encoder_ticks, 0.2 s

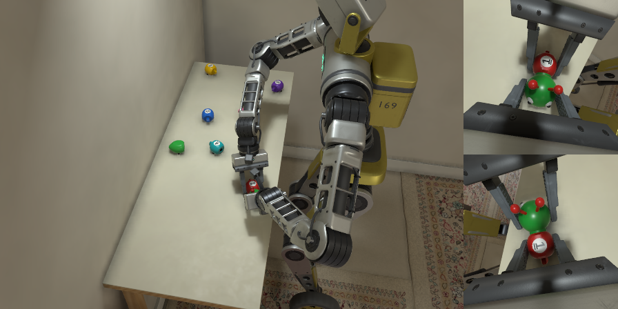R joints 56 10 -103 91 -111 50 -30, 273 109 761, -18 42 -89, 92 39 -1, 47. L joints 2 66 -59 122 -136 24 -15, 253 154 764, 26 -58 -77, -92 -40 -1, 55. Torso joints 449. Base. Camera 180 1029 1898, 12 -68 -73, -98 -18 0
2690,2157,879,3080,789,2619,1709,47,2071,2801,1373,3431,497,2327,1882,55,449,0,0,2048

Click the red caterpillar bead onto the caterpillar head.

2681,2169,884,3085,800,2593,1687,33,2069,2804,1365,3425,513,2288,1864,42,448,0,0,2048
